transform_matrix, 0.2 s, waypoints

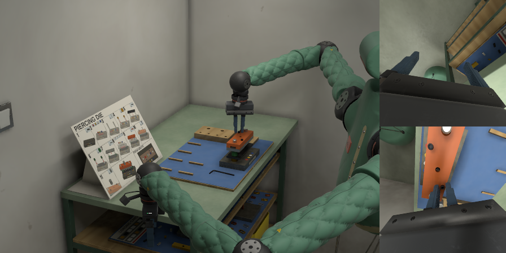R 484 -498 134, 0 0 -100, 100 4 0, 16. L 814 91 -3, 0 0 -100, 0 -100 0, 110. Base. Camera 681 1643 960, 0 -94 -35, -100 0 0
right matrix: -0.044 0.999 -0.002 0.484 0.999 0.044 0.002 -0.498 0.002 -0.002 -1.000 0.134; gripper: 0.016
left matrix: 1.000 0.000 -0.002 0.814 0.000 -1.000 0.003 0.091 -0.002 -0.003 -1.000 -0.003; gripper: 0.110
base: 0.000 0.000 0.000

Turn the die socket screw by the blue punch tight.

right matrix: -0.493 0.870 -0.004 0.484 0.870 0.493 0.001 -0.497 0.003 -0.003 -1.000 0.133
left matrix: 1.000 0.000 -0.001 0.814 0.000 -1.000 0.001 0.091 -0.001 -0.001 -1.000 -0.003
